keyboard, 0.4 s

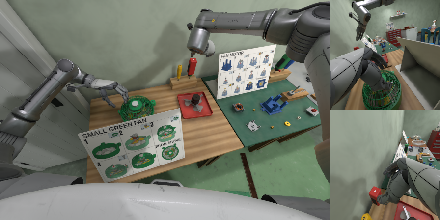R 196 427 684, -17 79 59, 95 -2 30, 70, tips 12 8 134, 25 93 136, 6 94 135, -11 94 131. L -232 522 398, 37 87 -34, -92 29 -27, 50, tips 13 -18 134, 25 -84 135, 7 -84 135, -11 -85 132. Base. Head 5 56. Camera 730, 0 83 56, 100 0 0

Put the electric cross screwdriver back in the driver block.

esc
